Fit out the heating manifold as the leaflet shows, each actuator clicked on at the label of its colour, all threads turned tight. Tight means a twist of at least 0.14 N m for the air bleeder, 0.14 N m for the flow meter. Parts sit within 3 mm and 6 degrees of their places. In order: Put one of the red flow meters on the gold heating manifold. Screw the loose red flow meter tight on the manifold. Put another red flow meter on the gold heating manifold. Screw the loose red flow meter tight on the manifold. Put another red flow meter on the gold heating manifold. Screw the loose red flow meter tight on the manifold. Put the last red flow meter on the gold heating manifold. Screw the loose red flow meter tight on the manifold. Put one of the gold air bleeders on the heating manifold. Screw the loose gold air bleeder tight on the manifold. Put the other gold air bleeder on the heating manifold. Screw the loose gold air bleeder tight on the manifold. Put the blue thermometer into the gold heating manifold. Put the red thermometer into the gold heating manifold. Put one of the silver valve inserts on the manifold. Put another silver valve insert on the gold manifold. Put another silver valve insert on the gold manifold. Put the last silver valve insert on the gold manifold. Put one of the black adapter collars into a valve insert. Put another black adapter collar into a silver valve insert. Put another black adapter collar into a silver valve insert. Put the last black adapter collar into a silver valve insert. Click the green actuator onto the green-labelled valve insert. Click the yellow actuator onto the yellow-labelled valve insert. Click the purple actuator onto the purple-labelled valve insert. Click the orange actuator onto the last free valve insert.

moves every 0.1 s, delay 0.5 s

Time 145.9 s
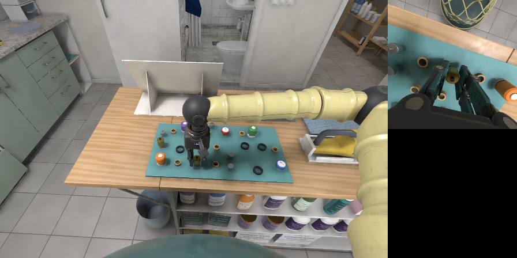C546 R505644352500600500400500504025e625581348

hold
R500489500e500498500
R500478501500498500500e500492500
R503471505500488500500e503485499
R507471512500476500500
R513476521500467500500e510486493
R517483528500463500500e514493491
R519487531500462500500e513496491
R520490534500461500500e513497491
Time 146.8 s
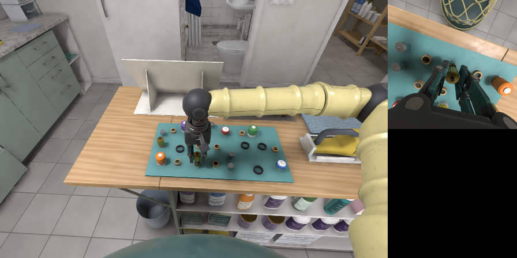C546 R506635353500600500400500497025e626577347

R521492535500461500500e511500492
R522494535501462500500e509502493
R523496537501462500500e509499493
R523497537501461500500e508500494
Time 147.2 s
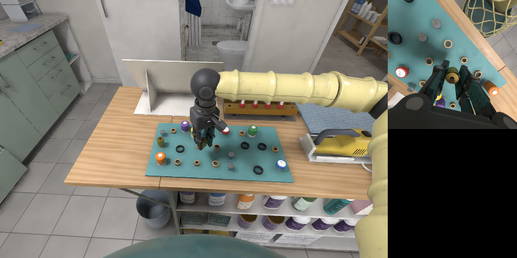C546 R512627364499600500416499446025e631573343

R522496537501460500500e505500496
R523497537501460500500e505500496
R523499537501461499500e504502497
R523497538501461499500e500501500
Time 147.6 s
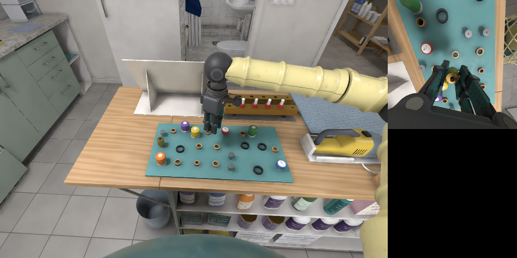C546 R522624380499600499461499408025e636572340

R523497538501460500500
R522497537501460500500e500499500
R521498536501460500500e496501503
R519497536501460500500e495500504
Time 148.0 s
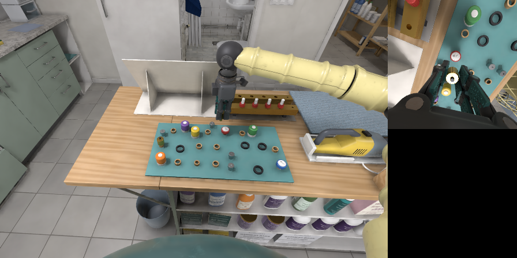C546 R533622396500600499520499402025e638572338

R518497536501459500500e494500505
R515498538501462499500e488499509
R511499541501468499500e483498512
R504499541501478500500e479499515
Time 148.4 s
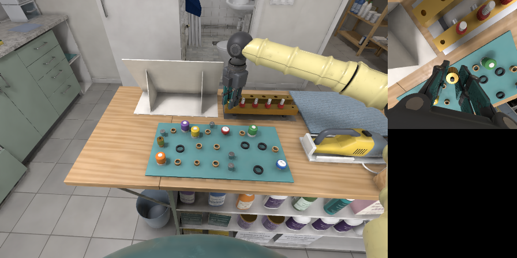C546 R543621413500600499573500431025e638572339

R499497537e477498515
R494499529e477499515
R491499523501500499500
R490498517
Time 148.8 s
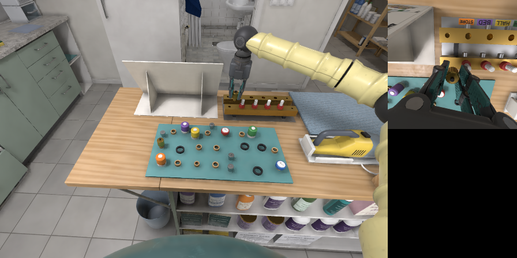C546 R550621430500600499598500481025e633573343

R489502509
R491501503
R496500500
hold
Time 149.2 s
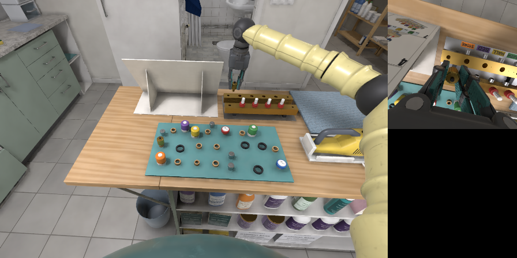C546 R549620444500600499599500489025e623573349

hold
R499501500
R499507500
R499514499
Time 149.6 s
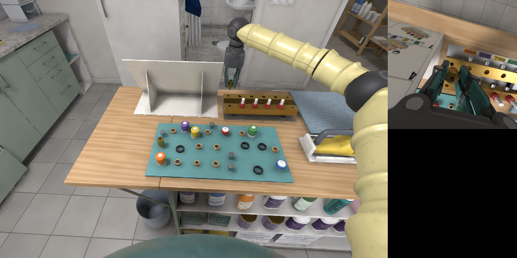C546 R546621446500600500599500489025e619572351

R499517499
R500516500e501512500
R500511500
R500507500
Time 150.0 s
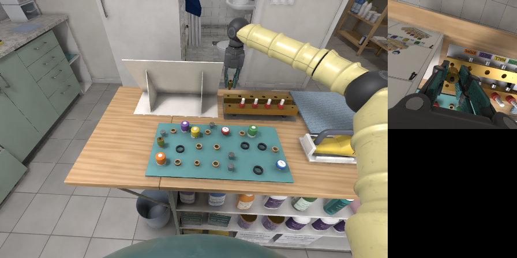C546 R546622447500600500599500489025e619573351

R499504500
R499503499
R499503499
R500503500
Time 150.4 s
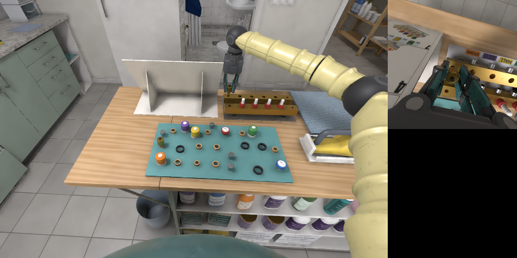C546 R546630446500600500599500489025e620577351

R500503500
hold
hold
hold
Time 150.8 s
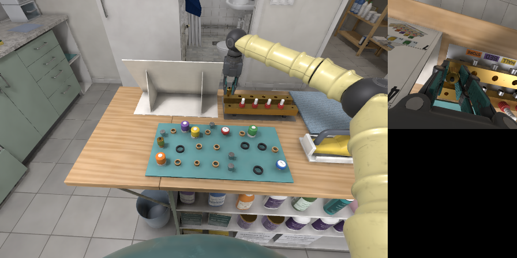C546 R546631446500600500599500489025e620577351

hold
R500503500500500502500
R500506499500500503500
R501505499
R500502500500503501500
R500502500499521501500e501505499
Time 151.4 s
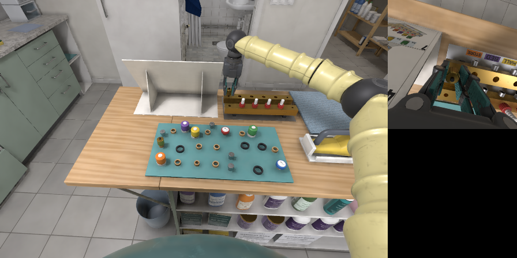C546 R546632447500600500599500489025e620578351

R500502500499540501500
R500502499498548501500e501502500
R500502499498550500500e500504499
R500502499498550500500
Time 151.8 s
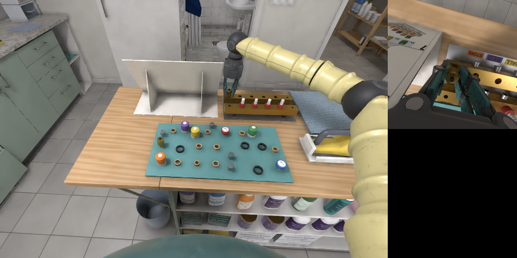C546 R546634447498600500599502488025e620579351

R500502499498550500500e500500500
R500502499498550500500
R500502499498550500500e500503500
R500502499497550500500
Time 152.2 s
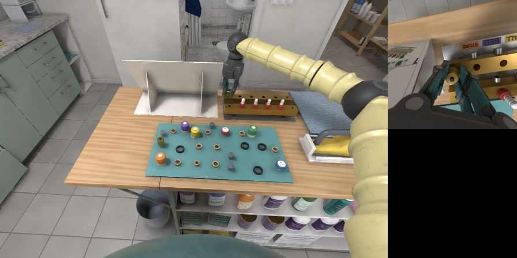C546 R546632447497600500576502435025e621578351

R500502499497550500500e498501502
R500502499497550499500e497503502
R500502499497550500500
R500502499497550500500e499500500
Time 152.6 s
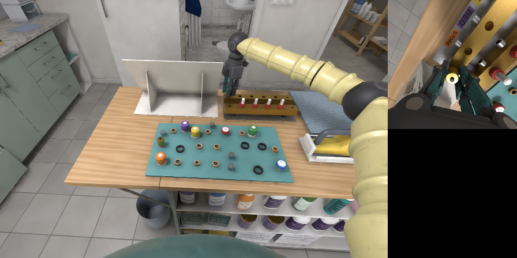C546 R546634446497600501510501401025e621579350

R500502499497550500500
R499502499497550501500e499502501
R499502499497550501500e499505500
R500502499498543501500
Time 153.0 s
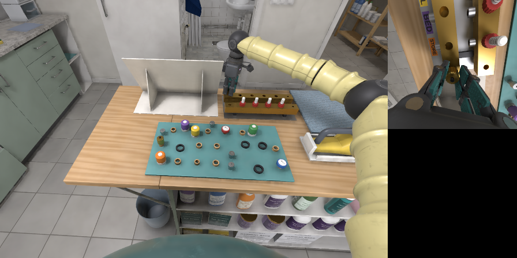C546 R546633446497600501439499421025e622578350

R500502499498524501500
hold
R500502499499501501500
hold
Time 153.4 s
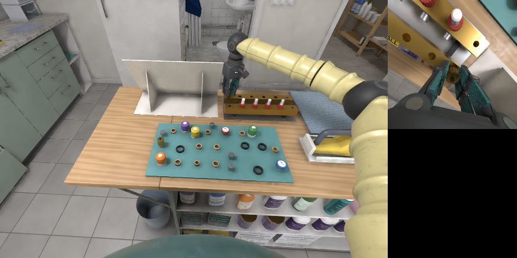C546 R546632447497600501401498485025e621578350

hold
R500499500500500500500
hold
hold
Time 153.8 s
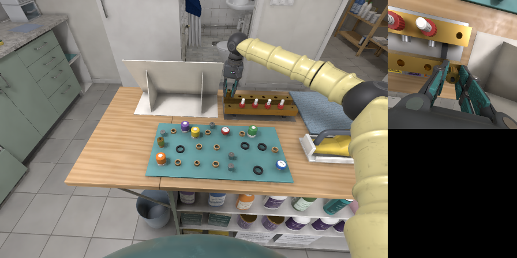C546 R546634446497600500401497516025e621579350

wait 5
R500500500500498500510
R500502500500492501500
R500502500500475501500e500501500
R500501499501458500500e500503500
R499499499501451500500
R499499500501450500500e499500500
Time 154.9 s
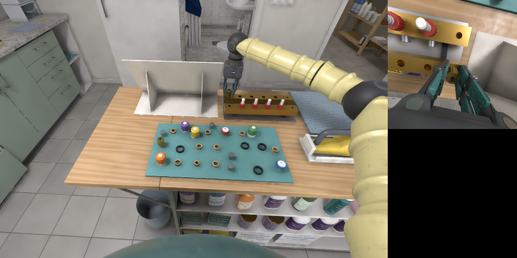C546 R546634446497600500401497516026e621579350

R499499500501450500500
R500501500502450500500e501500500
R500499500502450501500e500502501
R500499499501449501500
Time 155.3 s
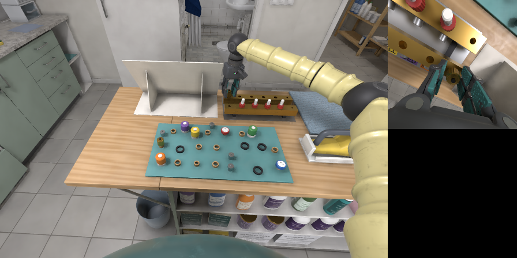C546 R546635446497600499408497462035e621579350

R499498500501450500500
R499501499502450500500
R499499500502450500500
R501499500501450500500
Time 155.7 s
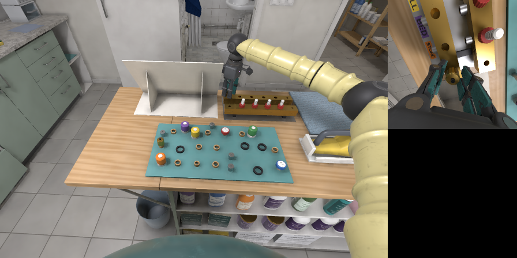C546 R546634446497600499460498408035e621579350

R500499500501450501500
R499500500502450501500
R499499500502449500500
R499499500501451500500
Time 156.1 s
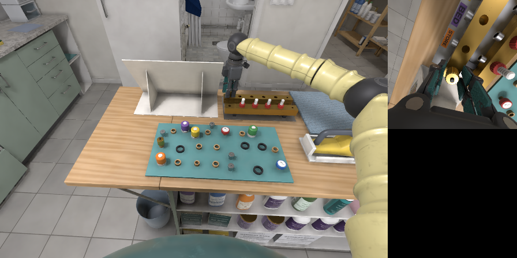C546 R546635446497600500535501406035e621576350

R499500500501463500500
R500500500501477500465
hold
R500499499500502500500
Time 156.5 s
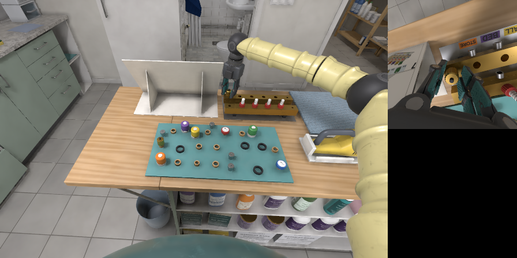C546 R546635446497600500591503458035e621573350

R500499500499521500500
R500499500499539500500
R500499500499549500500
R500499500498551500500
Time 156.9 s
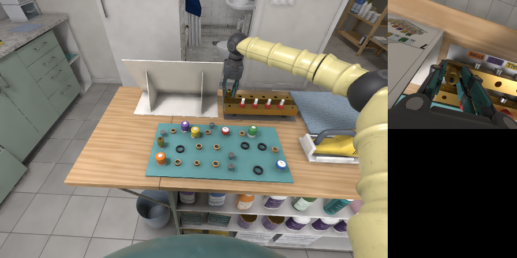C546 R546635447497600500600503495025e620571350

R500499500498551500500
R500499500498551500500
R500499500498550500500e504541500
R500499500498551499500
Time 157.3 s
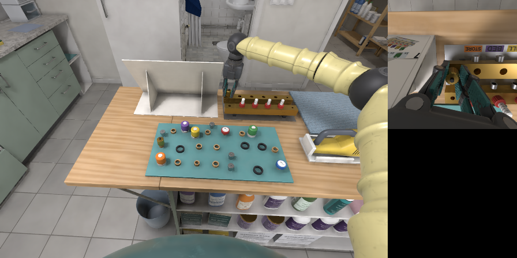C546 R546635446497600500585502448025e620569350

R501499500498555501500
R500500500498554500500
R500500500498551500500
R500500500498551500500
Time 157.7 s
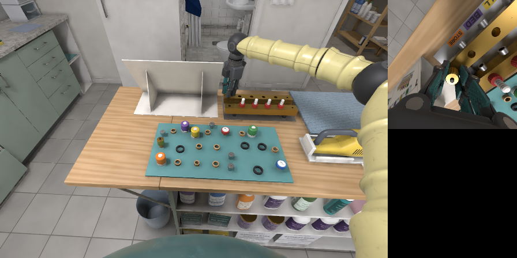C546 R546635447498600500528501404025e621571351

R500500500497551500500
R500500500497551500500
R500500500497551501500
R500500500498551501500
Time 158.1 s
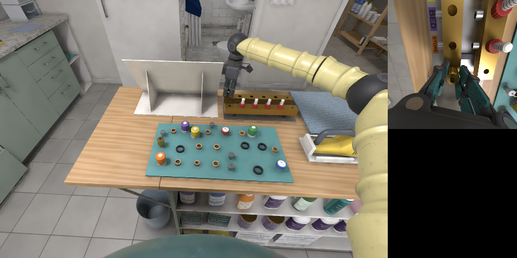C546 R546635447497600501449499414025e621573350

R500500500498545501500
R500499500498525501500
R500499500499507501500
hold
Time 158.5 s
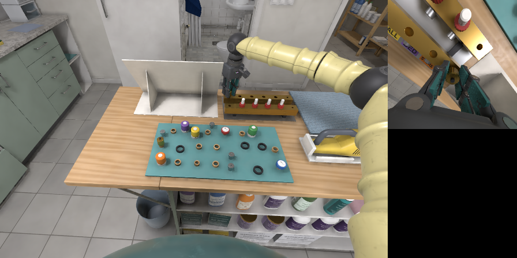C546 R546635446498600500403498475025e620568350

hold
R500499500500498501510
R500499500500492501500
R500499500500476501500
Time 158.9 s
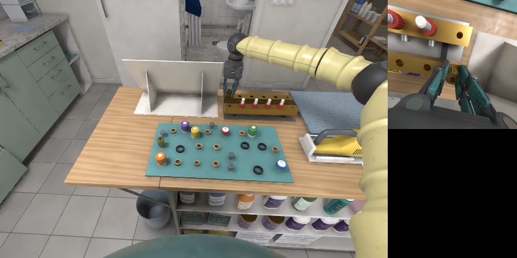C546 R546635446497600500401497516025e620565350

R499500499501459500500e501505500
R499500499502451500500
R500500500501450501500e501506500
R500500500501450500500
R500501500502450500500e501505500
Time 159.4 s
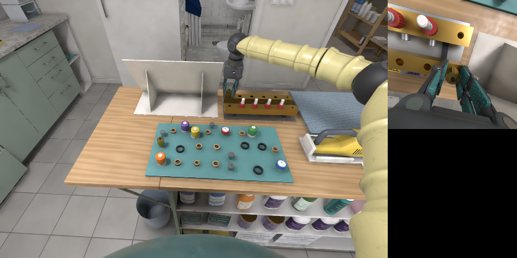C546 R546635446497600499400497506035e620565350

R499499499502450500500
R500500499501450500500e500503500
R500499500501450500500
R499500500501451500500e500504500
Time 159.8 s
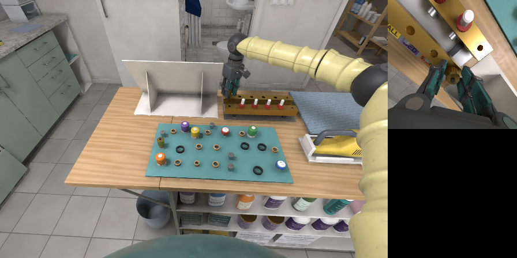C546 R546635447497600499422497438035e620568351

R499498500502450501500
R500500500501450501500e501503499
R500499500501450500500e500505500
R499500500502450500500
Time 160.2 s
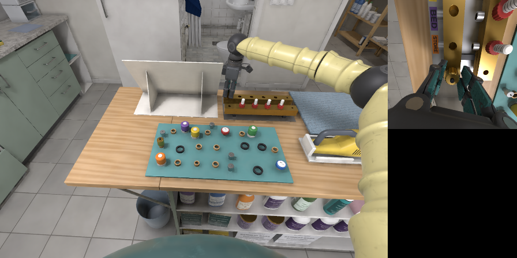C546 R546635446497600499488499401035e620568351

R499500500502450500500e501501499
R499500499501452500500
R499499500501463500500e500503500
R500499500501477500465
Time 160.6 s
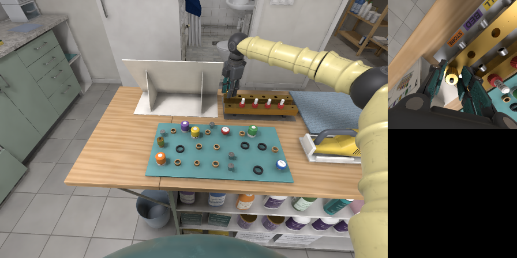C546 R546634447497600499560501420035e620569351

R500501499500490500500
R499500500500501500500
R500500500499521500500e500499500
R500500500499540500500e501499499
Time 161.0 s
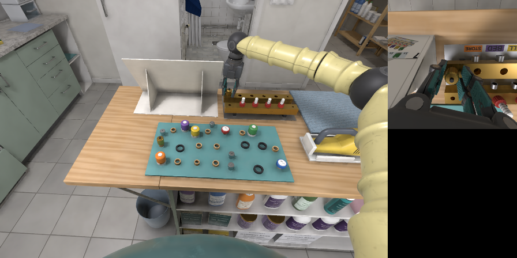C546 R546633446497600500598503480035e620569350

R500500500499548500500e501498499
R500500500498550500500e500501500
R500500500498551500500
R500500500498551500500e500496499
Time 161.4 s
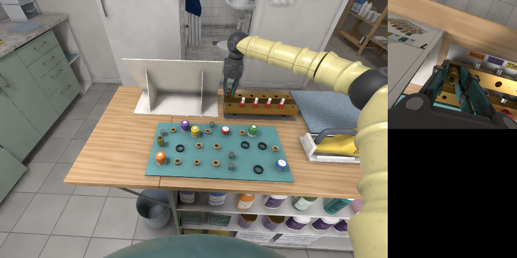C546 R546634447497600500599503488025e620570351

R500500500498551500500e500498499
R500500500498551500500e499500501
R500500500498551500500
R500500500497550500500e498497501
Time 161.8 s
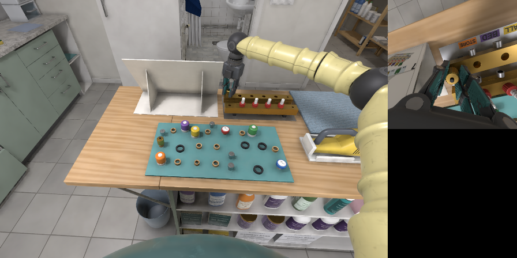C546 R546635446497600500566502425025e621570350

R500500500497550500500
R500500500497550500500e498499501
R500500500497550500500
R500500500497551501500e498497501
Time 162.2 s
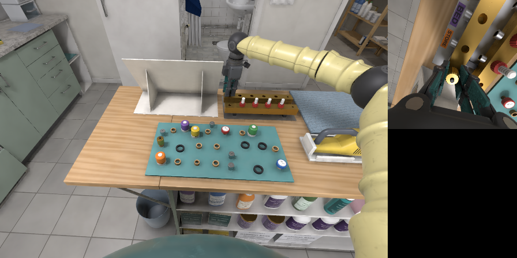C546 R546635446497600501494500400024e621568350

R500500500498551501500e500499500
R500500500498551501500
R500500500498544501500e496485501
R500499500498525501500
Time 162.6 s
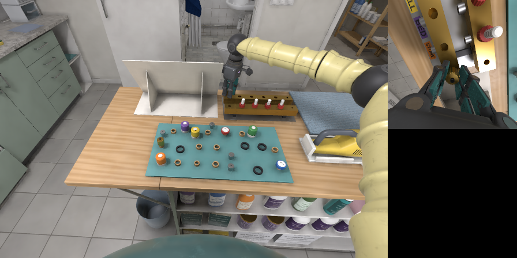C546 R546635446497600501426499432025e620567350

hold
hold
R500499500500498501511
R500499500500492501500
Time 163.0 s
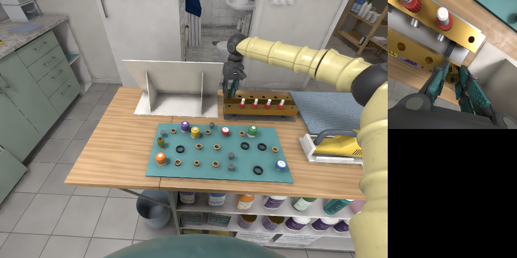C546 R546635446498600500400497502025e619564350

R499499499500475501500
R499500499501459500500e500502500
R499500500501452500500
R500500500501451500500e501506500
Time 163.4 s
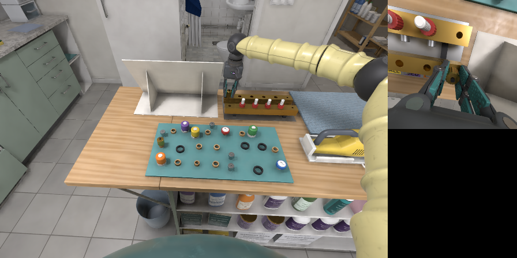C546 R546635446497600500401497516025e619562350

R500499500502450501500
R500500499502450501500e502505500
R500500500501451500500
R499500500501450500500e500505500
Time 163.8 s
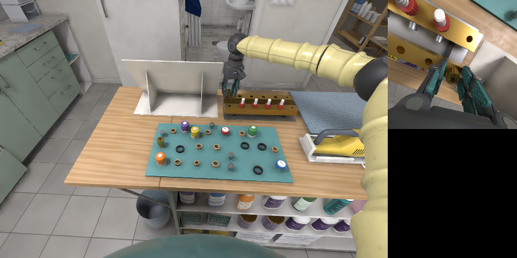C546 R546635446497600499404497471036e619562350

R499500500502450500500
R500500499502451500500e501504500
R500498500502450500500e501505500
R499500500501450500500
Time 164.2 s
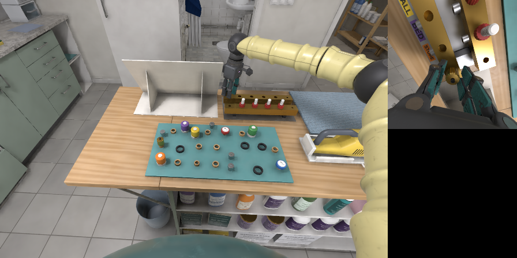C546 R546635446496600500450498413036e620564350

R499500500501450500500e500503500
R499500500501451501500
R500500499502450501500e502505500
R500499500502452500500
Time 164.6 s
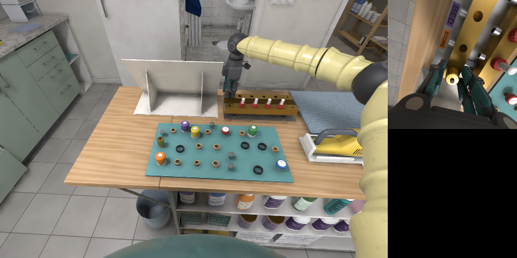C546 R546634446497600500524500403036e620566350

R500500500501463500500e500503500
R499500500501477500464
R499500499500490500500
R500498499500502500500
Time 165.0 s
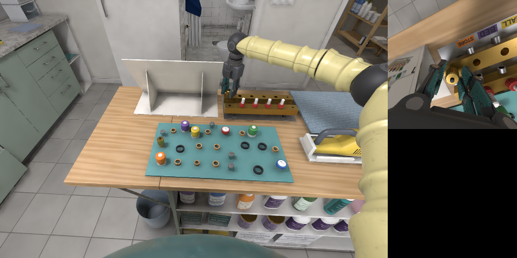C546 R546635447497600499584502447036e620568350

R500499500499521500500e500500500
R500499500499539500500
R500499500499548500500e501497499
R500499500499550500500e501499499
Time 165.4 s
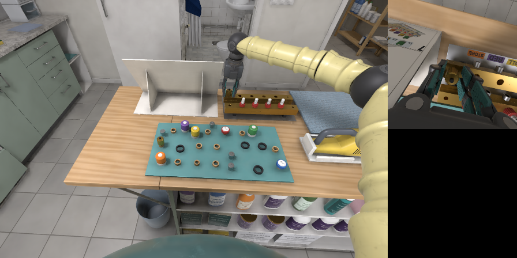C546 R546634446497600500600503492026e620568350

R500499500498550500500e500500500
R500499500498550500500
R500499500498551500500e499495500
R500499500498550500500
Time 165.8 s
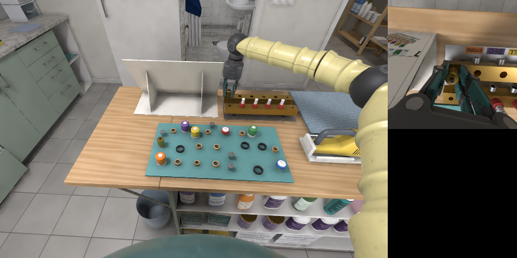C546 R546635446497600500589502454025e620568350

R500499500498550500500e495482501
R500499500497551500500e491469501
R500499500497551499500
R500499500497550499500
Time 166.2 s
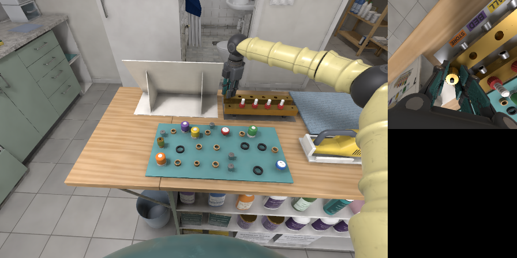C546 R546636446497600500532501405025e620567350

R500499500497550500500e496492500
R500499500498550500500e498496500
R500499500498551501500
R500499500498551501500e497492500
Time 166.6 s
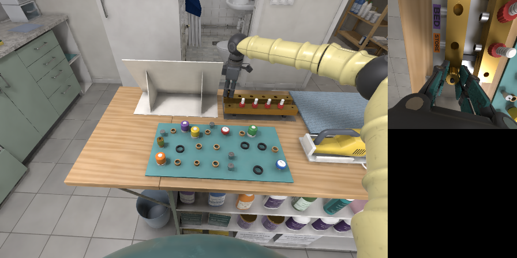C546 R546636447496600501456499410025e618557350

R500499500498544501500
R500499500498525501500
Re500501500
hold
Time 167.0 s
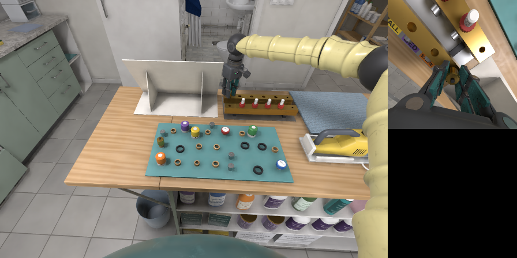C546 R546636446498600500406498466025e617553350

hold
R500498500500497501510
R500499500500492501500e503506500
R500499499500475501500e505512500
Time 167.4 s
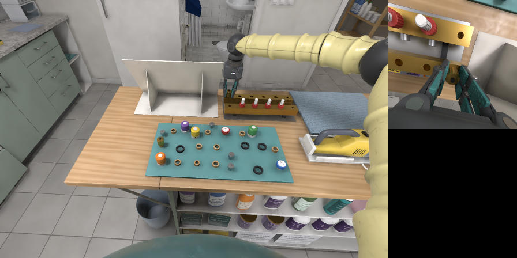C546 R546635446497600500401497516025e616551350

R499501499501457500500e505514500
R499500500502450500500
R500500499501449501500e503508500
R500499500501448501500
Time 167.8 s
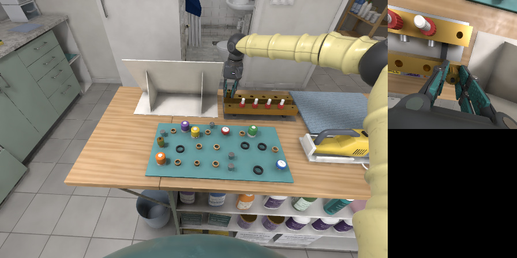C546 R546635446497600500401497513032e616552350

R500500500502448500500e502507500
R499499500502449500500
R499500499501450500500e502508500
R499499500501450500500
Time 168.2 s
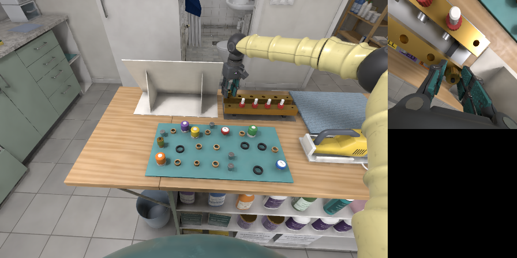C546 R546635446497600499412497452035e618557350

R500501500502451500500e502506500
R499500500502451501500
R499500499501451501500e502505499
R500499500501451500500e501506500
